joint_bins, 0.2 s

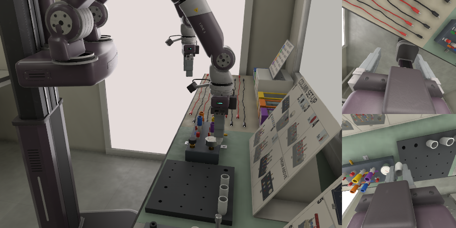R joints 10 37 44 68 -1 30 7, 485 -266 916, 1 -1 -100, -27 -96 1, 22. L joints 5 33 19 102 0 26 -5, 444 219 984, 0 0 -100, 0 -100 0, 94. Torso joints 812. Base. Camera 294 -1039 1297, 5 92 -38, 100 -6 -1

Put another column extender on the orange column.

106 113 130 140 127 129 151 51 128 128 128 128 128 128 128 255 128 128 128 128
